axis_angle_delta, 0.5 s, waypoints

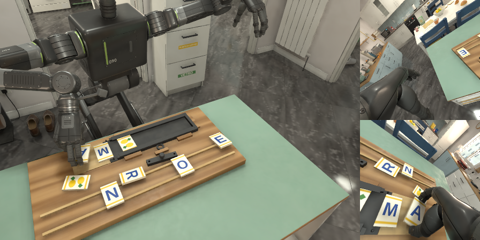R 430 -340 910, -1 -4 -100, 87 -50 1, 71, tips 15 3 124, 23 88 125, 6 89 125, -10 42 56, -22 42 51. L 448 377 1152, 0 0 -100, -100 0 0, 96, tips 15 12 123, 21 -106 124, 4 -106 125, -13 -107 122, -28 -104 102. Base. Camera 1032 -425 1532, -57 47 -67, 62 78 2

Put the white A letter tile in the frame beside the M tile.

right position: 0.3 1.0 -1.4; rotation: 0.03 -0.01 1.00 19.4; gripper: 5.6; thumb: 0.0 1.1 0.0; index: 0.0 -0.5 0.1; middle: 0.0 -0.4 0.0; ring: 0.0 0.0 0.0; little: 0.1 -0.1 0.1
left position: 0.0 0.0 0.0
base: 0.0 0.0 0.0
